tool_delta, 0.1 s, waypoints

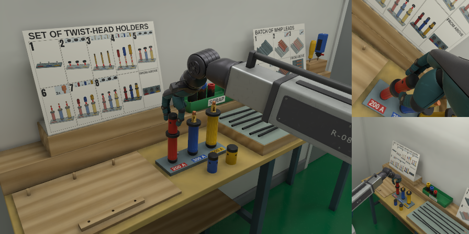R -4 393 818, 0 100 1, -60 -1 80, 39, tips 15 21 122, 24 74 123, 7 76 123, -8 32 78, -18 32 70. Base. Camera 572, 1 43 90, 100 -1 0

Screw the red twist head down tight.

R499508500500499501499t500500500i500499500m500498500r500500499l500500499 B501500500
